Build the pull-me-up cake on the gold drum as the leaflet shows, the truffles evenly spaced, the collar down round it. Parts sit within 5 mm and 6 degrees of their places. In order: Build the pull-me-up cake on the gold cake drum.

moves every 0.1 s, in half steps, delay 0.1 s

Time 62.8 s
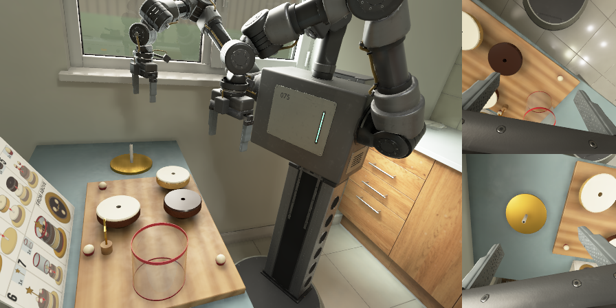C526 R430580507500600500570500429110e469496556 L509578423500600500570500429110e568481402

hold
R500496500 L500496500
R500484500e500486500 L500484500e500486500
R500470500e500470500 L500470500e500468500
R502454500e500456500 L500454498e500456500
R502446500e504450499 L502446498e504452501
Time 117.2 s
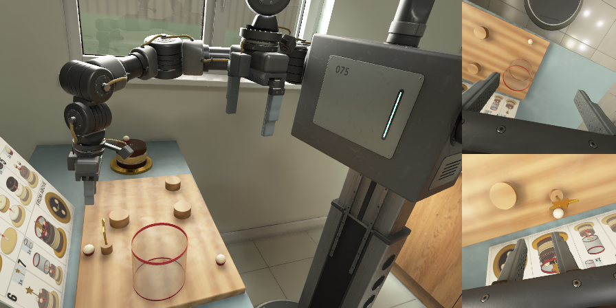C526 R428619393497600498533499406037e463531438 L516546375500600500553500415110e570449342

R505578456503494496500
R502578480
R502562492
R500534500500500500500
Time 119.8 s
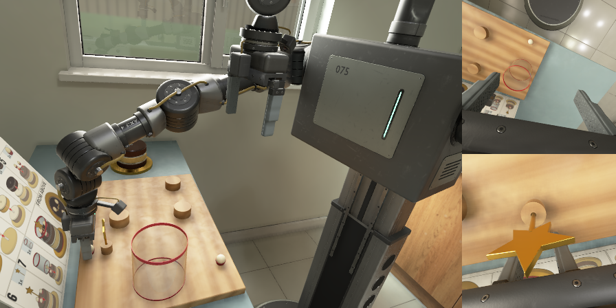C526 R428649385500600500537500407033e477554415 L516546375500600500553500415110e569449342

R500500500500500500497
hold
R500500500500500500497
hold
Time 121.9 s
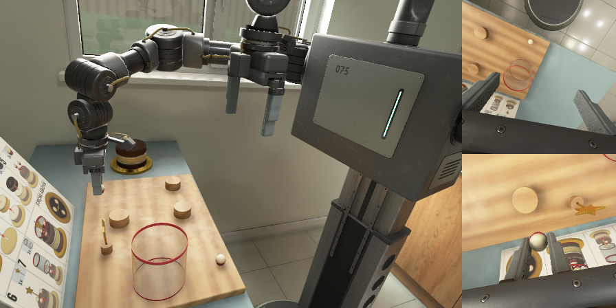C526 R427617414500600500534500406025e460526460 L516546376500600500553500415110e569449342

R497494616500502500500
R497496616500504498500
R495496615500504498500e514490593
R495498615500504500500e520488590
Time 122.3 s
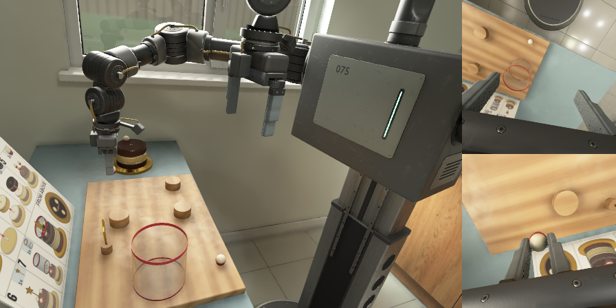C526 R426616437500600500532499405025e462525481 L516546375500600500553500415110e569449342

R497498614
R497500616502504500500
R497500616
R495502615500504498500
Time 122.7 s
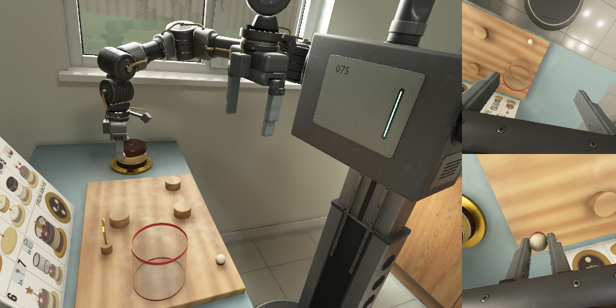C526 R425616460500600500530500405025e468524498 L516546375500600500553500415110e569449342

R495502615
R495504613500504500500
R497506616
R497508616502504500500
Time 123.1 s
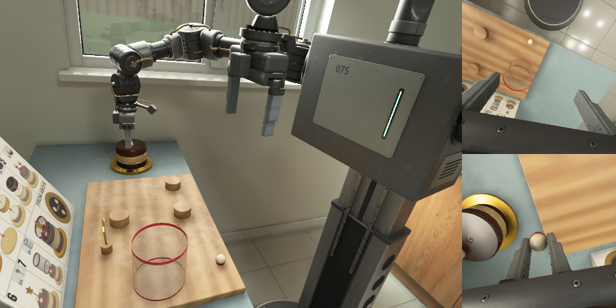C526 R424617484500600499528499404025e474526510 L516546376500600500553500415110e569449342

R497512616
R496516609500504500500
R497524605
R497530593
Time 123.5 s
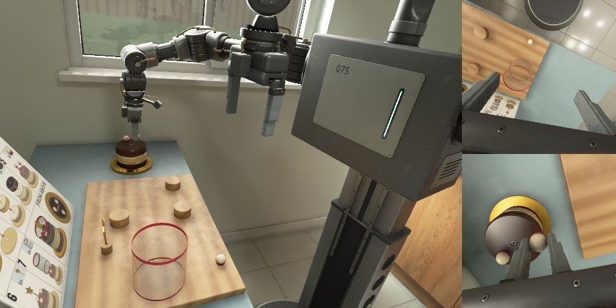C526 R424620506501600499526499403025e479528517 L516546376500600500553500415110e569449342

R497534567502502502500
R497536542
R500524518
hold
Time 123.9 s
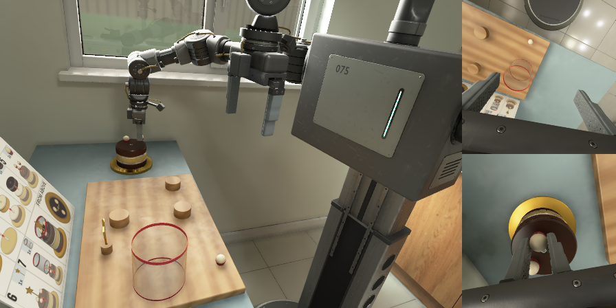C526 R423627516500600500525500403025e479531517 L516546376500600500553500415110e569449342

hold
hold
hold
hold
hold
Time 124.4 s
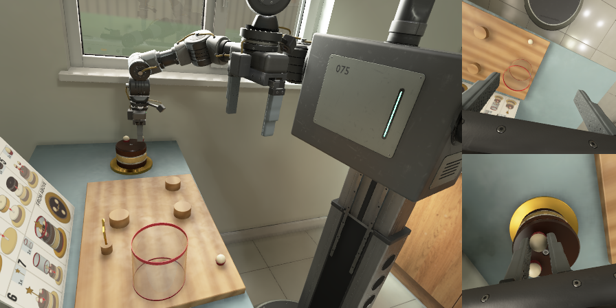C526 R423627516500600500525500403025e479531518 L516546376500600500553500415110e569449342

hold
R498512498
R498524498
R498522498
hold
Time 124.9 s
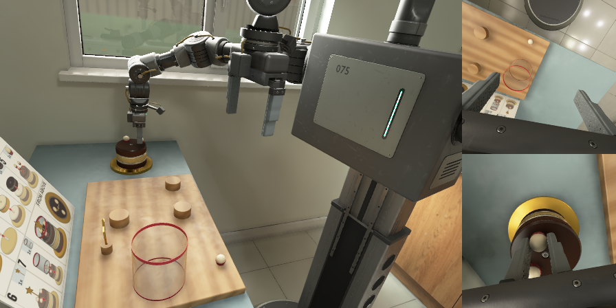C526 R423630516500600500525500403025e478533516 L516546375500600500553500415110e569449342

hold
hold
R502498500500500500512
hold
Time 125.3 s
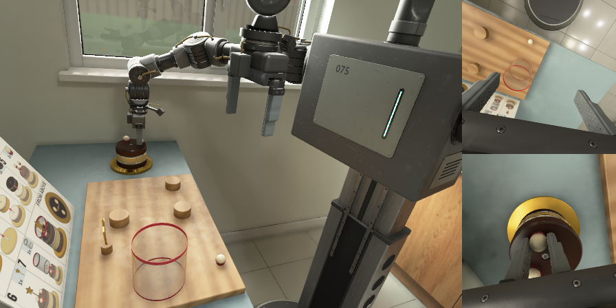C526 R423630516500600500525500403025e478533516 L516546375500600500553500415110e569449342

R500500500
hold
hold
hold
R500472498 L511510486
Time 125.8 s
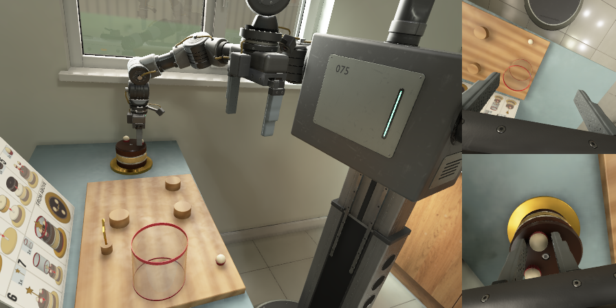C526 R423630516500600500525500403037e478533516 L516546375500600500553500415110e569449342

R501444494500498500500 L520520471
R507430475500488500500e512464519 L529528457
R514438450500476500500e509464516 L532530451
R515458417500464500500 L536534446
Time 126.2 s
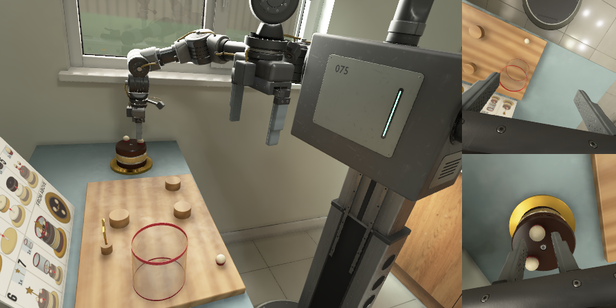C526 R424620513500600500530500405037e480527519 L520550370500600500553500415110e570449336

R511480396500454498500 L536536442
R503494384500450498500 L536538442
R500498382500450498500 L537540440
R497498383500452500500 L536538444
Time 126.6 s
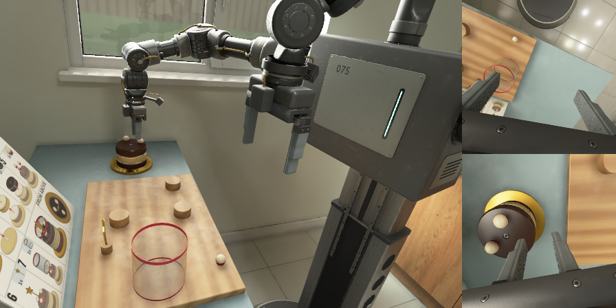C526 R425616493500600500558500418037e476525514 L528558359500600500553500415110e572451326

R500496382500452500500 L536536446
R502496380498450500500e464488436 L532532453
R504498382498450500500 L529528459e504520450
R507498385500450500500 L523522466e503520454
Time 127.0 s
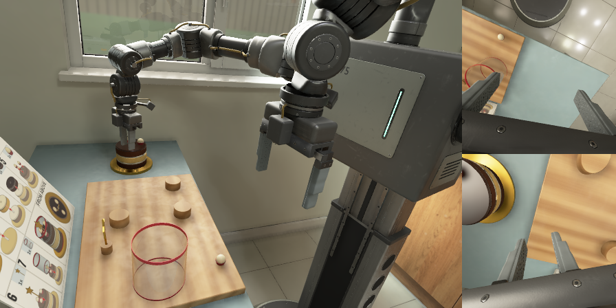C526 R425616472500600500579500439037e471524504 L534564349500600500553500415110e573453319

R513500384500448500500 L518518471
R521500386500448500500 L509510484
R531500388498446500500
R540498392498444500500
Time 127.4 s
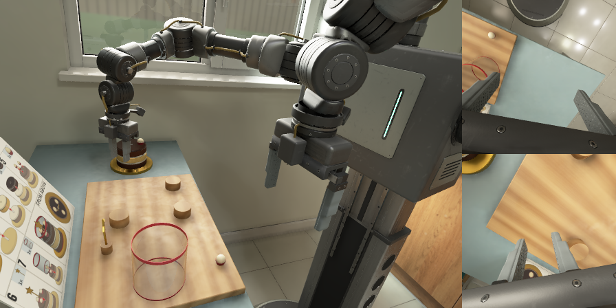C526 R427616448500600500596500471037e465522490 L537568343500600500553500415110e574456312

R549498398500444500500e486486438
R563500403500442500500
R574498409500442500500
R585498415500442500500
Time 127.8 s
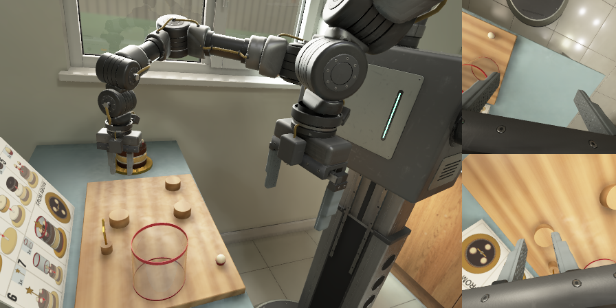C526 R439616425500600500599500516037e461520474 L537568344500600500553500415110e574456313

R591500427500446500500
R595502436498448500500
R599504443498448500500e498496451 L500500500
R607506448500448498500e497496442
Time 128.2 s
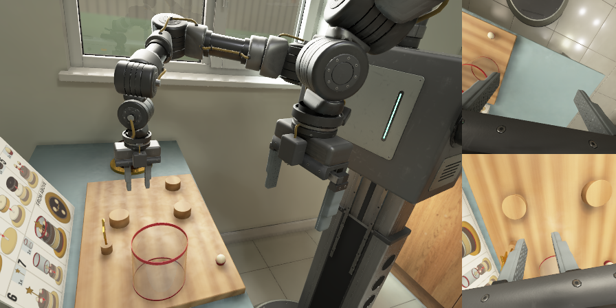C526 R457616411499600500586501551037e461520464 L537568344500600500553500415110e574456313

R608506453500450498500e501502437
R609510455500452500500e504508429
R610514459500454500500e508512422
R608512461500454500500e511508415
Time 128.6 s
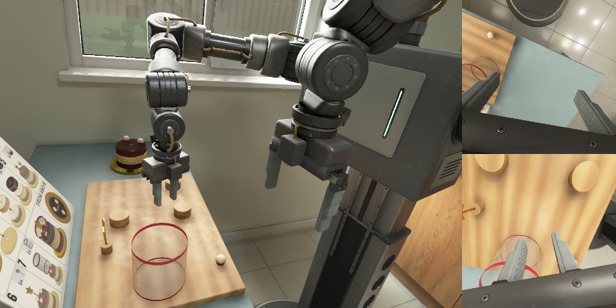C526 R479618401499600500563500578037e461521450 L537568343500600500553500415110e574456312

R610518461500454498500
R608528463500456498500
R604534462500458498500
R591544465500462500500
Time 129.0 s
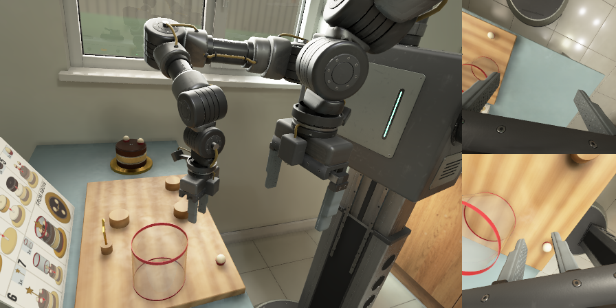C526 R498621394500600500539500592037e464524435 L537568344500600500553500415110e574456312

R578554469500466500500
R550558477498476500500
R523552486498488500500
R505532495
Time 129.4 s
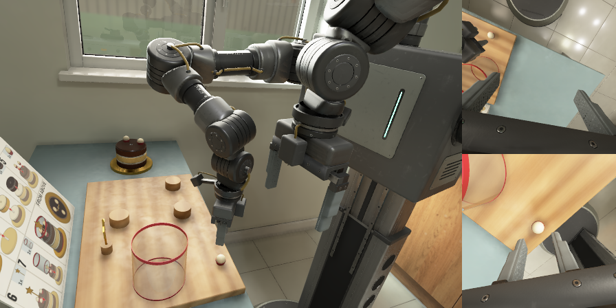C526 R513631388500600500517500599037e470534420 L537568343500600500553500415110e574456312

R500512500500498500500
hold
hold
hold
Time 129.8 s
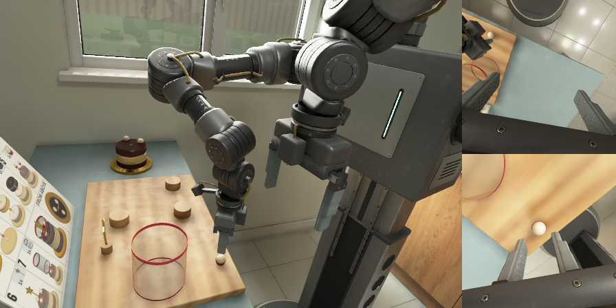C526 R514635387500600500515500599037e471538419 L537568344500600500553500415110e574456312

hold
R498518500
R498538500
R500550500
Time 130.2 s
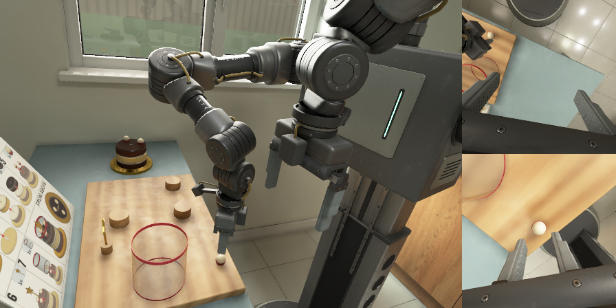C526 R514638387500600500515500599037e471541419 L537568344500600500553500415110e574456312

R500548498e509534498
R500544498
R500538498
R500524498
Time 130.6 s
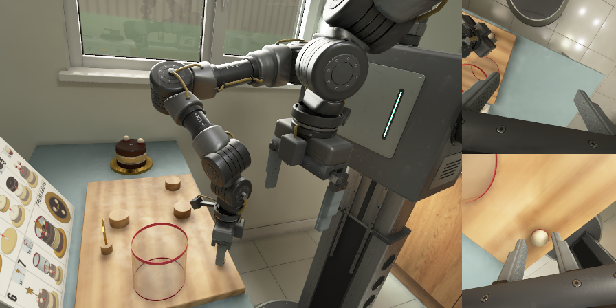C526 R514647387500600500515500599037e473548419 L537568343500600500553500415110e574456312

hold
hold
hold
R500498500500500500497
R500498500500500500496
